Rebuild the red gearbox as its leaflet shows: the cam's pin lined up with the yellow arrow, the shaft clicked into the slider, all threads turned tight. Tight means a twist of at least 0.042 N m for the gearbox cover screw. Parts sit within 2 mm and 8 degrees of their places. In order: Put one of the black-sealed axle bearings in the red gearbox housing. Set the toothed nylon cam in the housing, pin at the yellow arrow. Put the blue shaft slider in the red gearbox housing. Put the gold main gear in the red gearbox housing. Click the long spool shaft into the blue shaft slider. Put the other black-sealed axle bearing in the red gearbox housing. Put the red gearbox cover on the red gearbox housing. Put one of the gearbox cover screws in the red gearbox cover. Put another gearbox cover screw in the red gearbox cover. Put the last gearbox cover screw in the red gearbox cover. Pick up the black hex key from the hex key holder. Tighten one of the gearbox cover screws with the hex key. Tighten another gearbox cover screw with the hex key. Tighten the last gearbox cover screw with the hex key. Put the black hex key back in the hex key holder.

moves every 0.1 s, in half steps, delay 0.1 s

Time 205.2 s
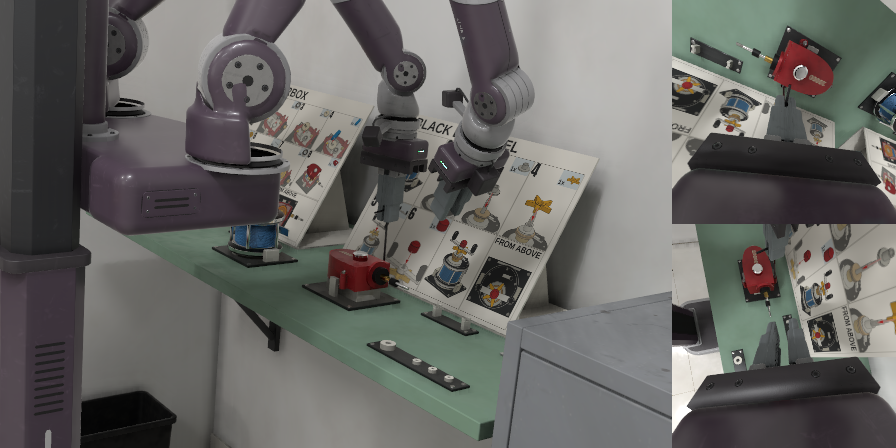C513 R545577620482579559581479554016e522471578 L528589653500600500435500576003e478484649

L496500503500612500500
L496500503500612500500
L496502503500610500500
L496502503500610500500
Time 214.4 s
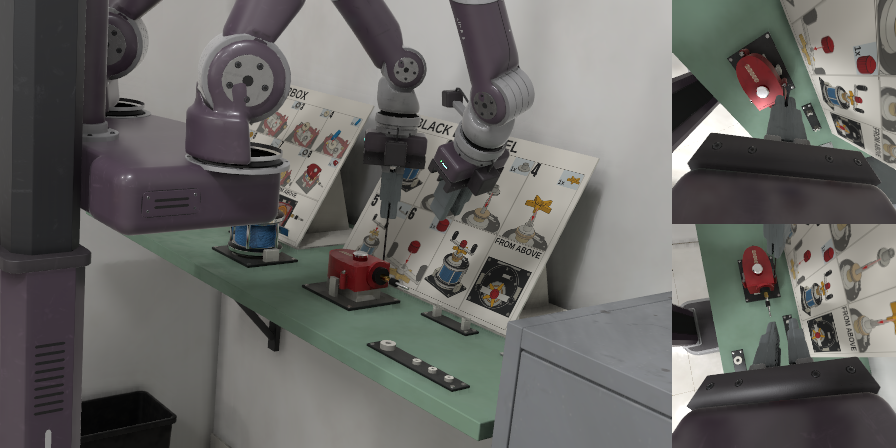C513 R545577620482579559581479554016e522471578 L528588653500600500598500521003e477483649

L496500500500380500500
L496498500500380500500
L496498500500380500500
L498498499500380500500
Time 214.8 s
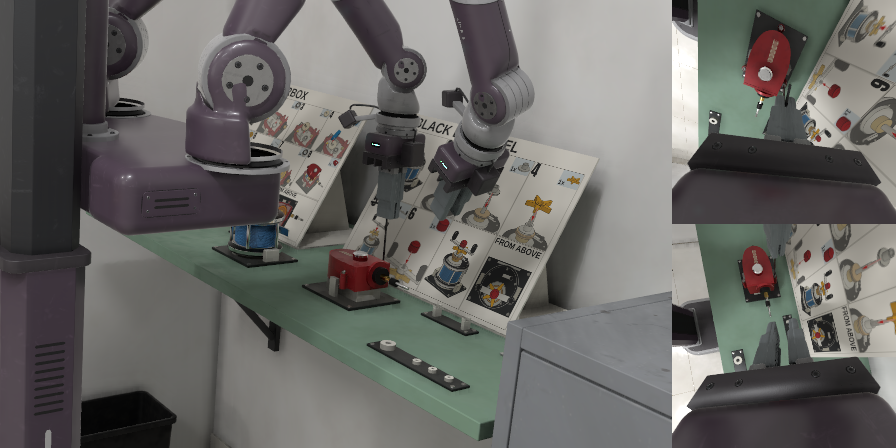C513 R545577620482579559581479554016e522471578 L527588653500600500547500588003e477483649

L498498499500380500500
L498498499500380500500
L498498499500380500500
L498498499500380500500
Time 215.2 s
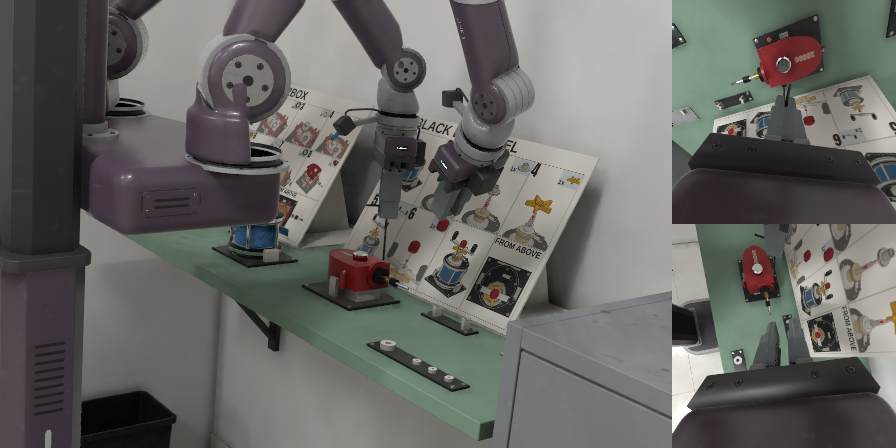C513 R545577620482579559581479554016e522471578 L528588653500600500473500596003e477483649

L498498499500380500500
L498498499500380500500
L499498502500380500500
L500498500502382501500
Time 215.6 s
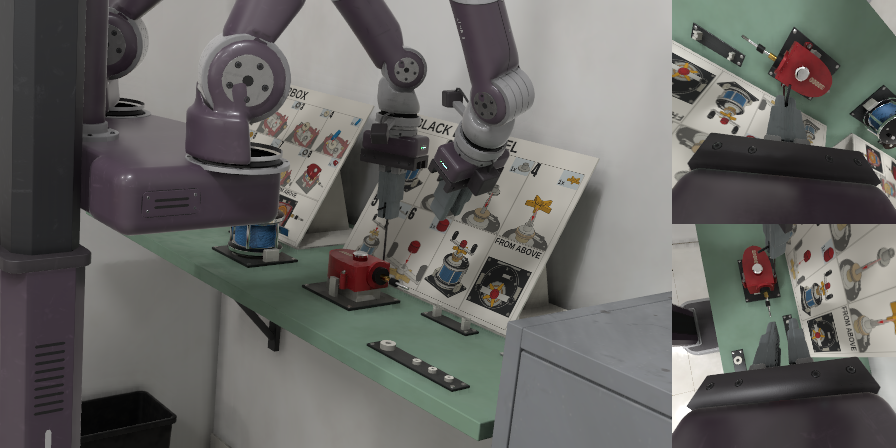C513 R545577620482579559581479554016e522471578 L528588653500600500405500531003e477483649

L500498500502380501500
L499498502500380500500
L497498501501380498500
L496500500501380498500
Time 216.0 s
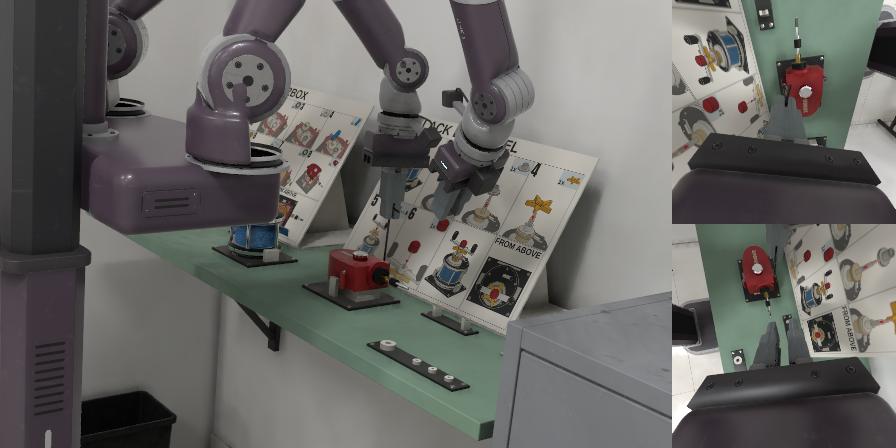C513 R545577620482579559581479554016e522471578 L528588653500600499415500447003e477484649

L498500499502388501500
L499502502500428500500
L499504502
L497504501500496500500
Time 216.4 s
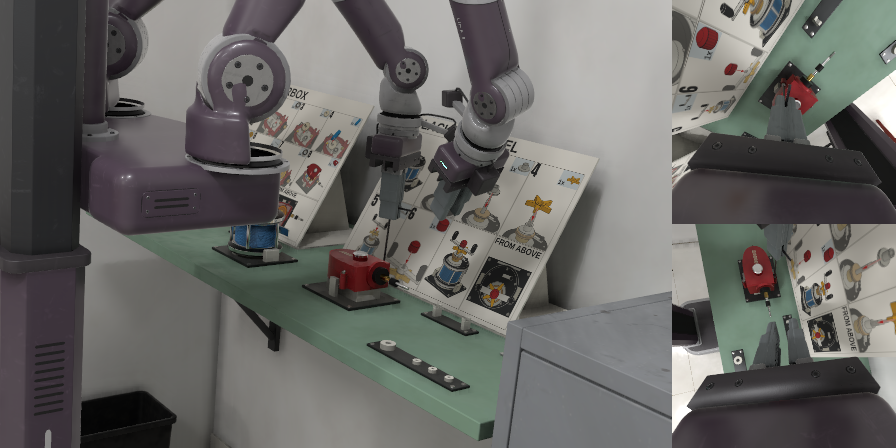C513 R545577620482579559581479554016e522471578 L528589653500600500464500407003e478484649

L497504501
hold
hold
hold
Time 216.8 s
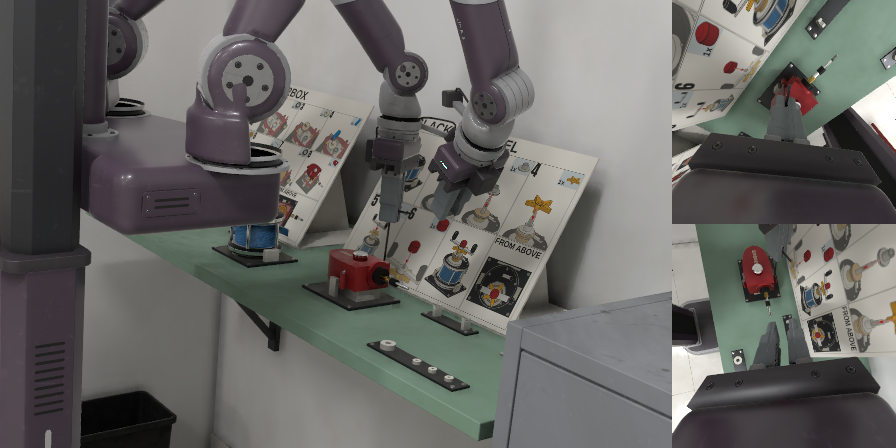C513 R545577620482579559581479554016e522471578 L528590653500600500464500407003e478485649

L498500499500524500500
L498500499500568500500
L496500500498602499500
L496502500498612499500
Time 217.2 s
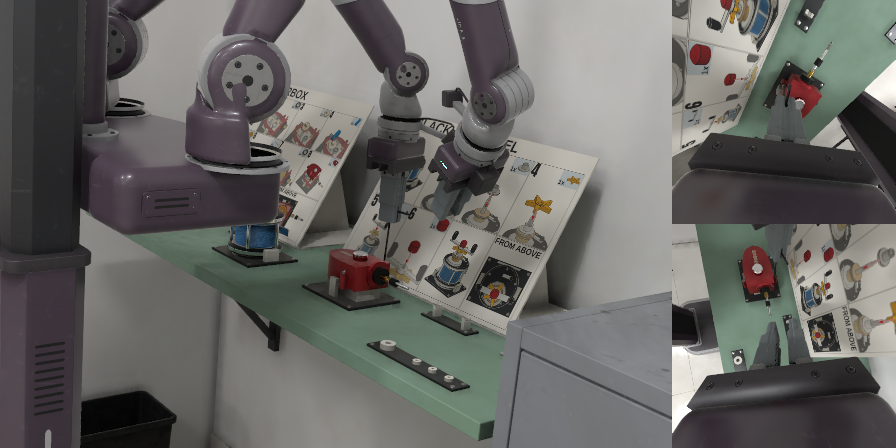C513 R545577620482579559581479554016e522471578 L528590653499600500437500423003e478485649

L496500500498614499500
L496500498500614500500
L496500500500614500500
L495502502498614499500
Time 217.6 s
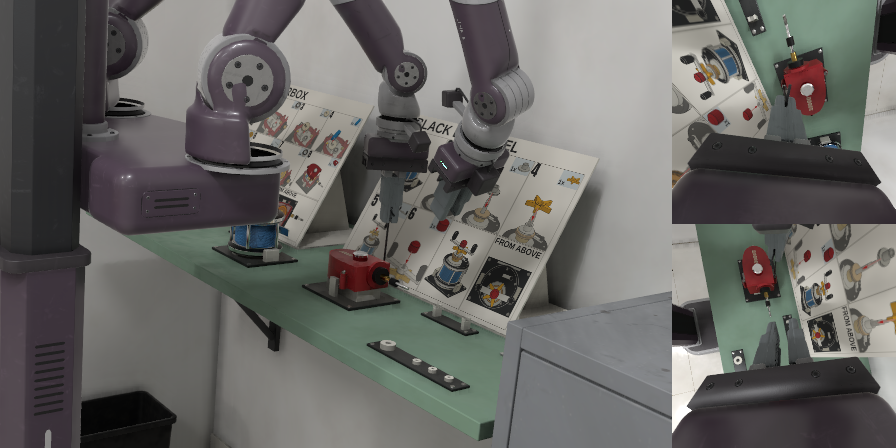C513 R545577620482579559581479554016e522471578 L528590653500600500400500505003e478484648

L495502502498614499500
L496500500500612500500
L495500502500614500500
L495500502500614500500
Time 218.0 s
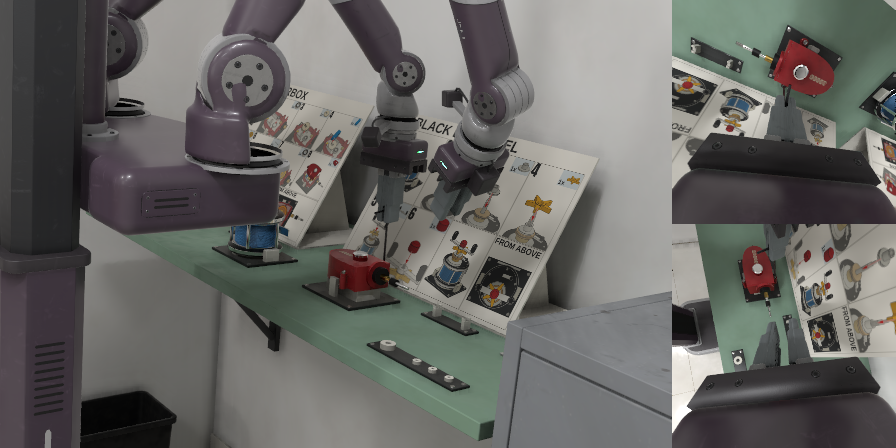C513 R545577620482579559581479554016e522471578 L528590653501600500436501577003e477484649

L496502503500614500500
L496502503500614500500
L497500501500614500500
L497500501500614500500
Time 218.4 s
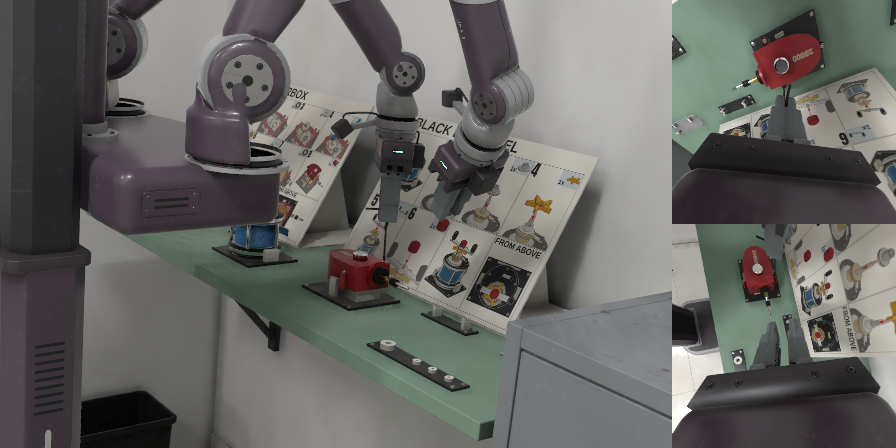C513 R545577620482579559581479554016e522471578 L528590653501600499513500599003e477484649

L497502501500614500500
L497500501500614500500
L499500502500614500500
L499500502500614500500
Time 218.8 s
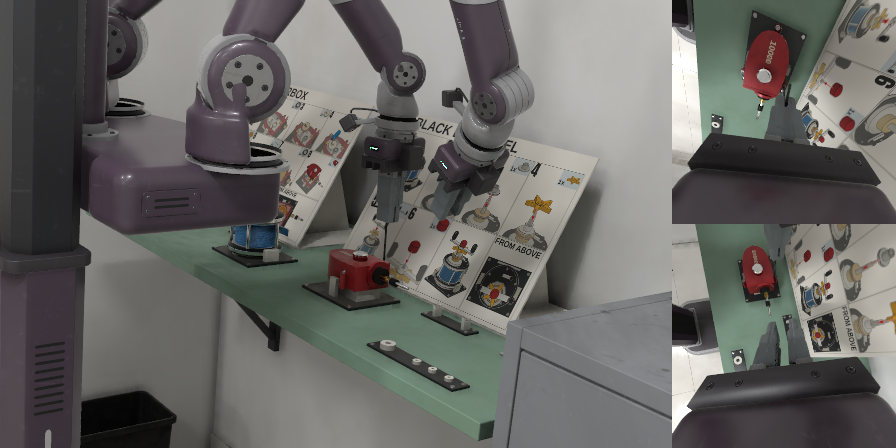C513 R545577620482579559581479554016e522471578 L528590653500600500576500565003e478484649

L499502502498614499500
L499502502498614499500
L498500499500614500500
L496500498501614498500
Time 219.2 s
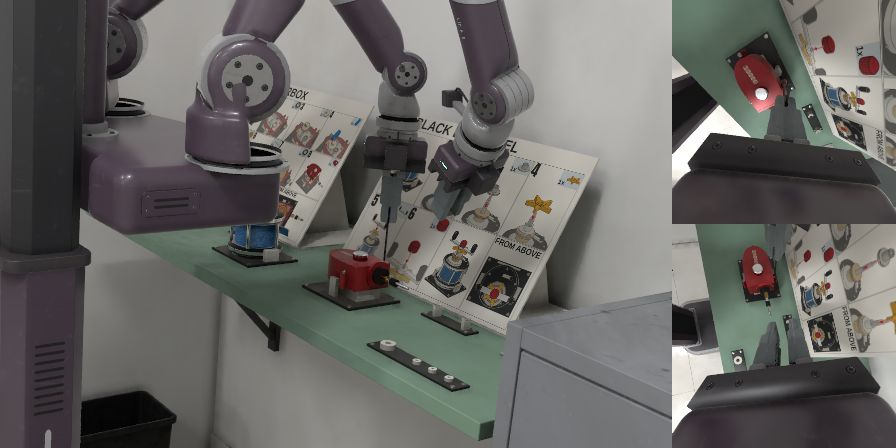C513 R545577620482579559581479554016e522471578 L528590653500600500598500478003e478485649

L497500501498614499500
L499500502497614501500
L498500499500588500500
L496500498501544498500
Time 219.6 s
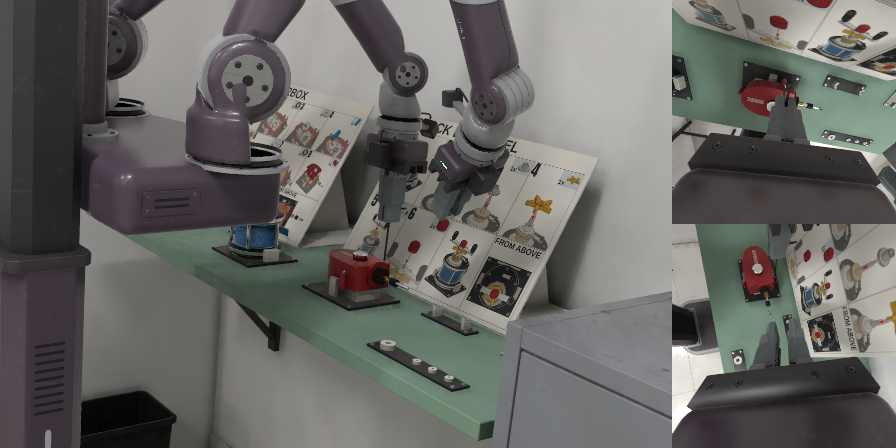C513 R545577620482579559581479554016e522471578 L528590653500600500555500416003e478485649

hold
L497500501
L499500502499500502500
hold
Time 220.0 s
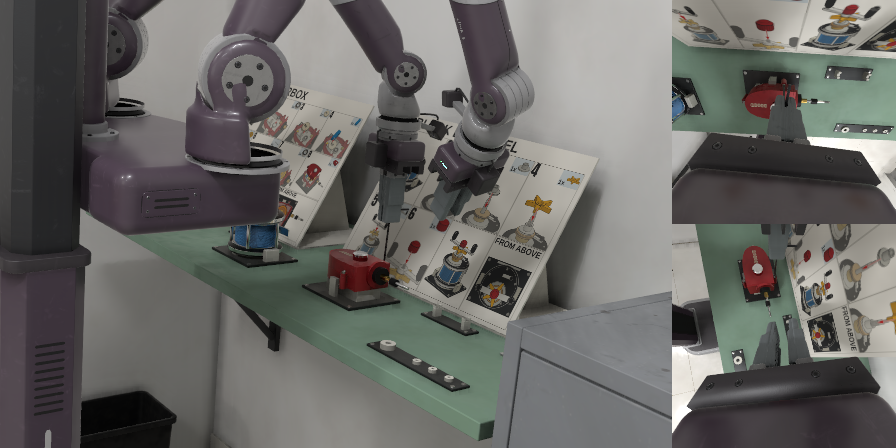C513 R545577620482579559581479554016e522471578 L528590653500600500550500414003e478485649

hold
L496494500501482498500
L497490501500460500500
L497488501500426500500
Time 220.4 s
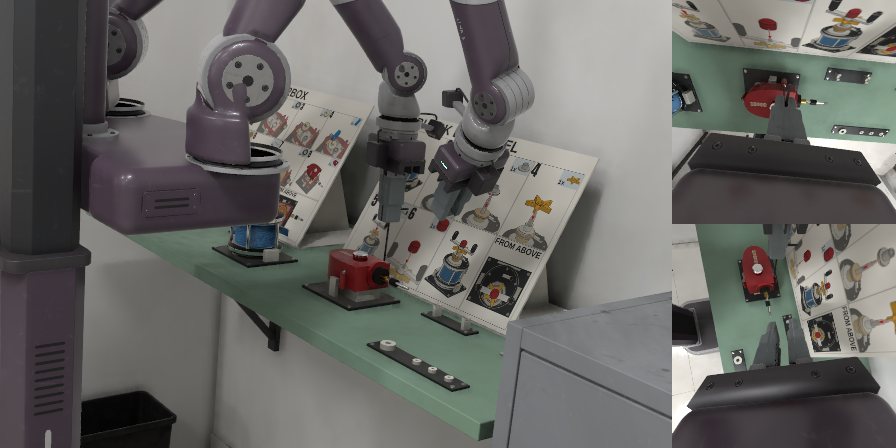C513 R545577620482579559581479554016e522471578 L528589653500600500561500421003e477484649

L496494503500398500500
L497496501502384501500
L496498500502380501500
L496498500500380500500
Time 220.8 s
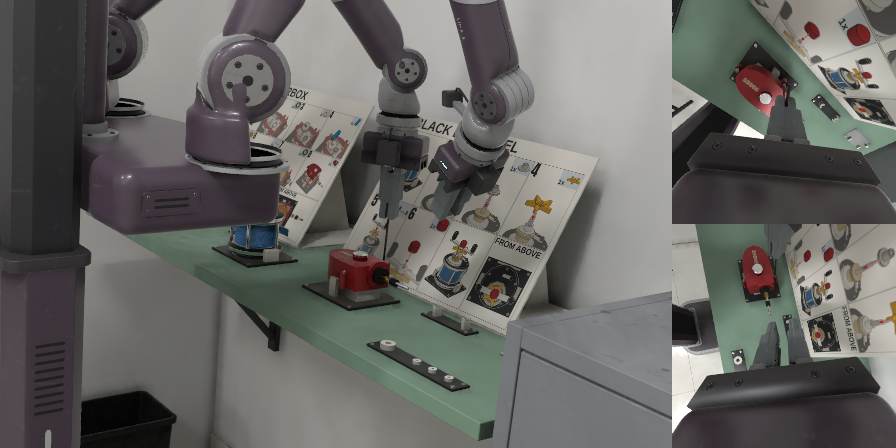C513 R545577620482579559581479554016e522471578 L528588653500600500599500488003e477484649

L497498501500380500500
L496498500500380500500
L496498498502380501500
L496498500500380500500
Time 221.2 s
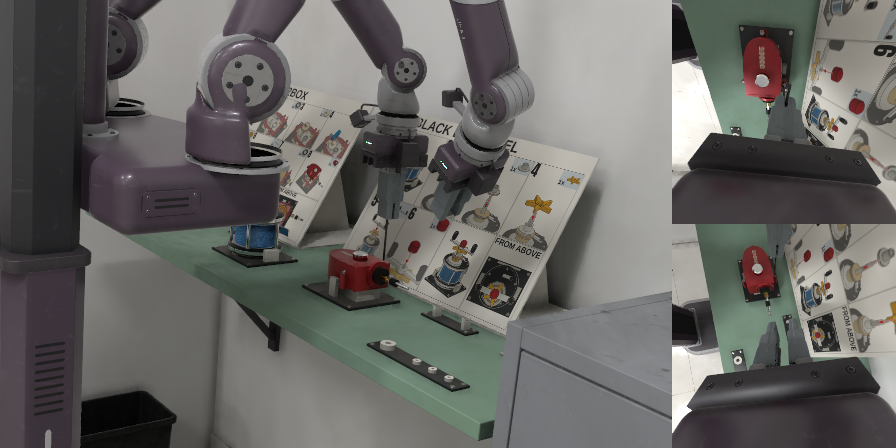C513 R545577620482579559581479554016e522471578 L528588653500600500573500568003e477484649

L498498499500380500500
L498498499500380500500
L496498498500380500500
L496498498500380500500
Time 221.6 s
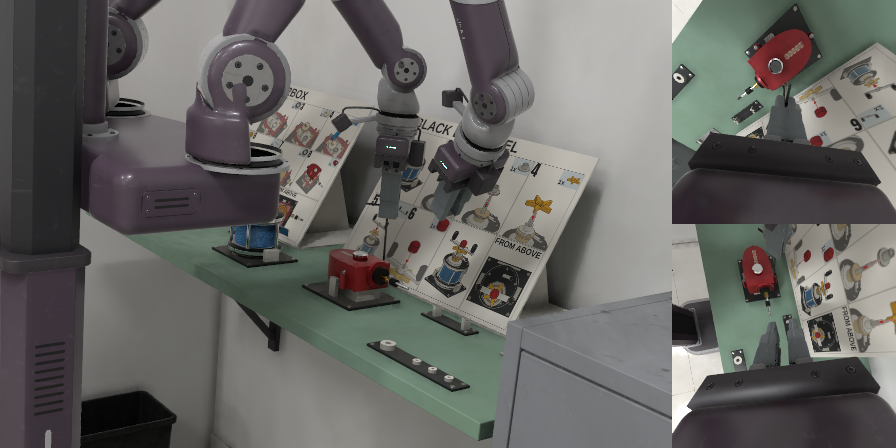C513 R545577620482579559581479554016e522471578 L528588653500600500495500600003e477483649

L498498499500380500500
L498498499500380500500
L498500499500380500500
L497498501500380500500
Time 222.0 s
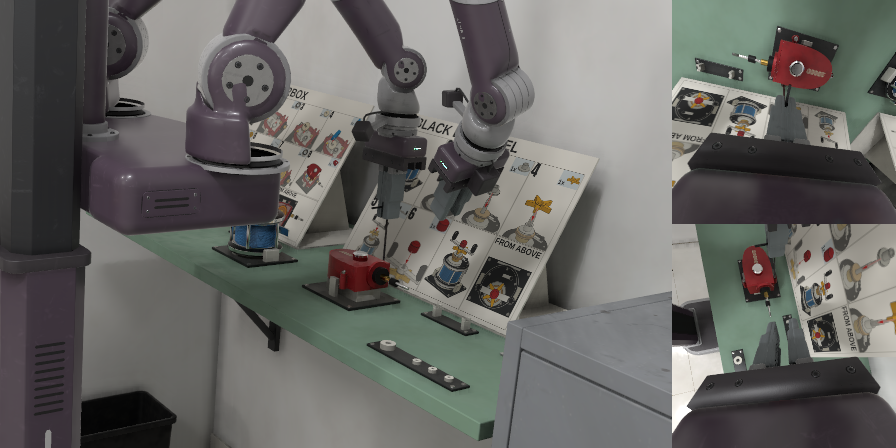C513 R545577620482579559581479554016e522471578 L528588653500600500420500560003e477484649

L499498502500380500500
L499498502500380500500
L500498500502380501500
L500498500502380501500
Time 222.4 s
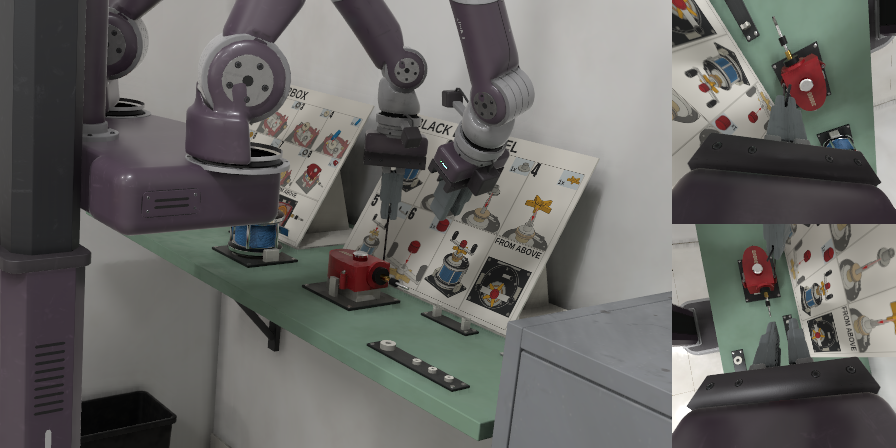C513 R545577620482579559581479554016e522471578 L528588653500600500403500477003e477484649

L499498502500380500500
L497498501501380498500
L498500499503388499500
L500502500502428501500
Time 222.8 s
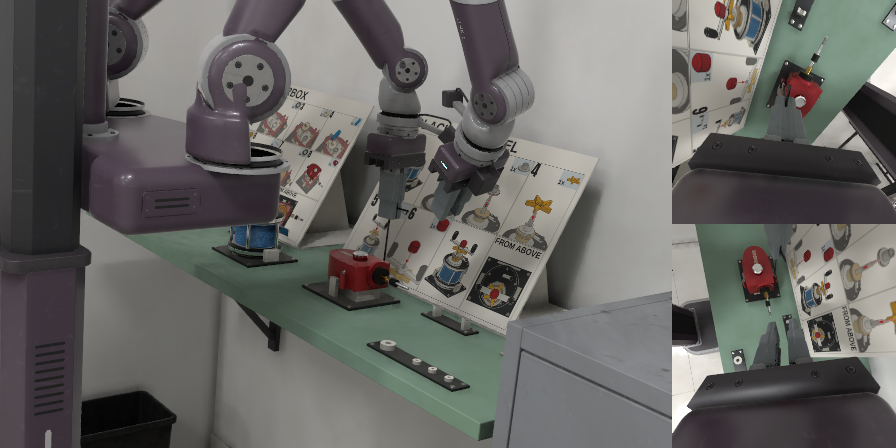C513 R545577620482579559581479554016e522471578 L528588653500600500453500412003e477484649

L499504502
L499504502
L497504501
L496502500499498497500
